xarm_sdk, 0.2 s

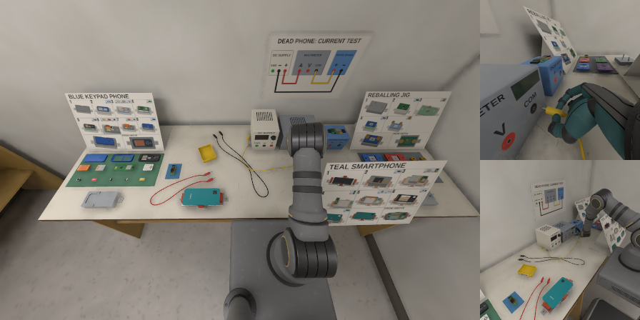R 551 -224 33, 76 -3 -65, -4 -100 0, 2, tips 15 28 90, 18 47 92, 5 38 53. Base. Camera 12 158 737, 57 0 -82, 0 -100 0
arm.set_servo_cartesian([550.5, -223.7, 33.1, 179.8, -49.1, -2.4])
arm.set_gripper_position(25)
arm.move_thumb(15.2, 27.5, 90.3)
arm.move_index(17.9, 47.1, 91.8)
arm.move_middle(5.1, 37.9, 52.8)
base.move(0.0, 0.0, 0.0)

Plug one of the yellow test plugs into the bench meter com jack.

arm.set_servo_cartesian([551.0, -224.5, 33.2, 179.9, -46.1, -3.2])
arm.set_gripper_position(0)
arm.move_thumb(17.8, 36.8, 86.8)
arm.move_index(17.7, 37.9, 85.5)
arm.move_middle(5.1, 37.9, 52.9)
base.move(0.0, -0.2, 0.0)
